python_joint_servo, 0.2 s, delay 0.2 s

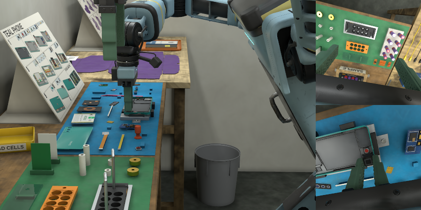R joints 130 37 -108 107 -85 76 -111, 488 -160 38, 0 1 -100, 0 100 1, 18. L joints 14 128 30 92 127 -97 20, 451 421 322, 0 0 -100, 0 100 0, 110. Torso joints 365. Base. Camera 346 1258 477, 4 -95 -29, -100 -4 0
right.servo_j([2.274, 0.644, -1.880, 1.874, -1.488, 1.332, -1.938])
right.gripper.move(0.018)
left.servo_j([0.240, 2.242, 0.530, 1.607, 2.221, -1.686, 0.353])
left.gripper.move(0.110)
torso.move(0.365)
base.move(0.000, 0.000, 0.000)

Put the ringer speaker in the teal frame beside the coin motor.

right.servo_j([2.270, 0.639, -1.886, 1.876, -1.501, 1.330, -1.931])
right.gripper.move(0.016)
